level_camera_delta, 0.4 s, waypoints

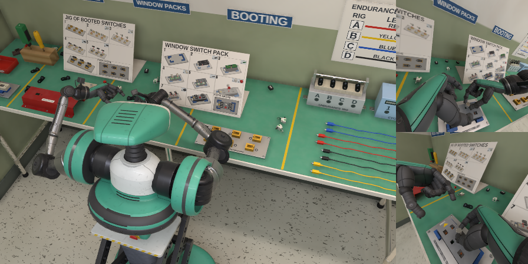R -370 1268 1265, -57 82 -10, -19 0 98, 3, tips 15 35 124, 16 61 125, 6 45 64, -10 42 57, -22 41 52. L -432 1196 1268, 78 56 -28, -34 0 -94, 41, tips 15 -8 124, 15 -85 126, 6 -43 74, -10 -40 66, -21 -39 60. Base. Camera 1338, -4 75 66, 100 6 0

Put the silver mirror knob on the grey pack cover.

R500506499500500500497t500503499i500497499m500499502r500500501l500500500 L500500500500500500499t500500500i499500500m500500500r500500500l500500500 B500500500
